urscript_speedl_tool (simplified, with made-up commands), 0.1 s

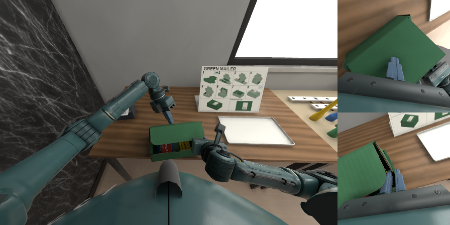R 148 438 270, 8 64 77, 99 2 -12, 9. L 10 411 352, 41 87 -29, 70 -50 -51, 0. Base. Head 0 45. Camera 564, 0 71 71, 100 0 0

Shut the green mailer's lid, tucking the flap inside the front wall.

right: speedl(in_tool([0.031, -0.012, -0.107, 0.23, -0.99, 0.31]), a=5)
right: rq_move(236)
left: speedl(in_tool([-0.001, -0.007, 0.015, 0.00, 0.00, 0.00]), a=5)
left: rq_move(249)
set_base([0.000, 0.000, 0.00])
set_head([0.00, 0.00])
